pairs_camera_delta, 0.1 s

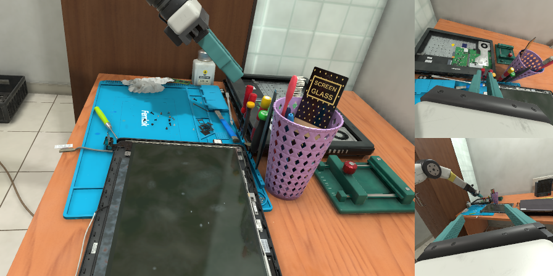R -547 -33 91, 82 -15 55, 55 50 -67, 110. L 48 -121 586, 65 67 35, -2 48 -88, 17. Camera 343, 12 -83 -54

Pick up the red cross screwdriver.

R: position x=+0 y=+0 z=+0 rotation rx=+0.0 ry=+0.0 rz=-0.1 | L: position x=+1 y=+1 z=+1
